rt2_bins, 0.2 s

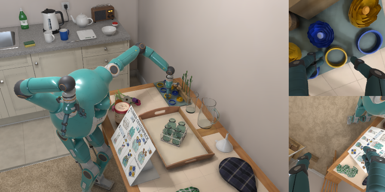R 283 -428 505, 0 0 -100, 0 100 0, 126, tips 0 -75 146, 12 74 147, -12 74 147. L 361 628 32, 0 0 -100, 30 -96 0, 68, tips 0 43 145, 12 -42 147, -12 -41 147. Base. Camera 1044 -1218 1454, -35 72 -59, 89 46 2

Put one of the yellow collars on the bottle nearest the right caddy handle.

0 128 128 128 128 128 128 0 128 128 128 128 128 128 128 128 128 128 128 124 128 128 128 118 128 128 128 128 128 128 128 128 128 128 128 128
